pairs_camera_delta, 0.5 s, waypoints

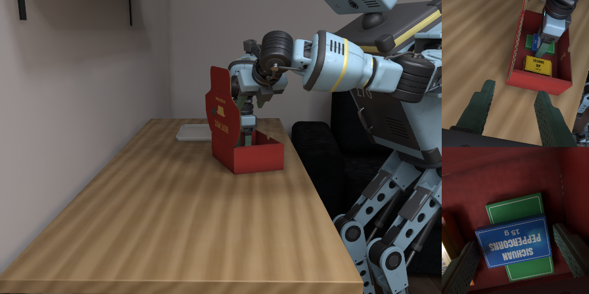R 69 11 1509, 1 97 25, -30 -24 92, 82. L 75 -112 1187, -22 45 87, 95 -9 29, 45. Base. Camera 404, -1 -97 -24

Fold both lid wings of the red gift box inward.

R: position x=-2 y=-69 z=-9 rotation rx=-0.1 ry=-2.8 rz=+0.1 | L: position x=+0 y=+0 z=+0 | base forward=+0 left=+0 turn_left=+0.0
